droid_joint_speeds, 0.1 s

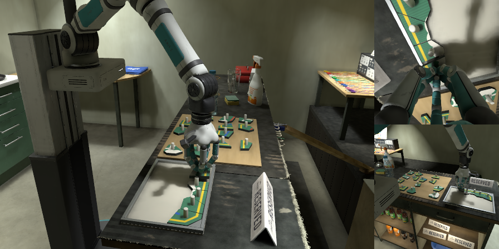R joints 33 53 85 0 42 -137, 567 -332 55, 0 0 -100, -23 97 0, 7, tips 0 -12 147, 11 -4 147, 7 9 147, -7 9 147, -11 -4 147. Torso joints 911. Base. Camera 614 -1094 505, -11 92 -38, 99 12 0

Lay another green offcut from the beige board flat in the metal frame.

[-0.03, 0.07, -0.04, -0.13, -0.02, 0.22, 1.00, 0.000, 0.000, 0.000, 0.000, 0.000, 0.000, 0.000, 0.000, 0.000, 0.000, 0.000, 0.000, 0.000, 0.000, 0.000, 0.000, 0.000, 0.000, 0.00]
